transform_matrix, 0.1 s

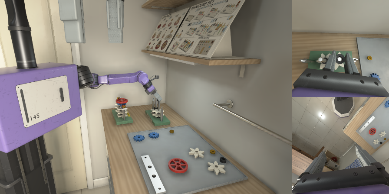R 508 -166 581, 0 0 -100, 0 100 0, 94. L 322 733 178, 56 31 -77, 49 -87 1, 29. Base. Camera 702 -416 572, -37 88 -30, 92 39 1
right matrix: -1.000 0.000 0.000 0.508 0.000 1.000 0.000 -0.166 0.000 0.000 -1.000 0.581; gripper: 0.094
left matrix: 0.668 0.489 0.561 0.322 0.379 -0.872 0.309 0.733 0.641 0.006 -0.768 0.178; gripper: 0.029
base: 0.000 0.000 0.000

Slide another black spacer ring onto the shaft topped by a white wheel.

right matrix: -1.000 -0.001 0.000 0.509 -0.001 1.000 0.000 -0.166 0.000 0.000 -1.000 0.581
left matrix: 0.668 0.489 0.561 0.322 0.379 -0.872 0.310 0.733 0.641 0.005 -0.768 0.172; gripper: 0.000
